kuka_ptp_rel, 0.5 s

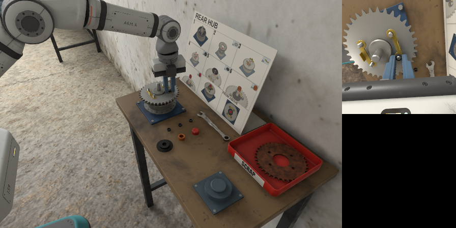R joints -9 51 62 0 68 -76, 739 106 96, -1 0 -100, 100 -10 -1, 12. Torso joints 483. Base. Camera 498 -594 605, 25 72 -65, 93 -36 -4

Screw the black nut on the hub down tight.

PTP_REL {A1 -0.21, A2 -0.75, A3 1.29, A4 0.11, A5 -0.76, A6 62.01}
GRIP(9.2)
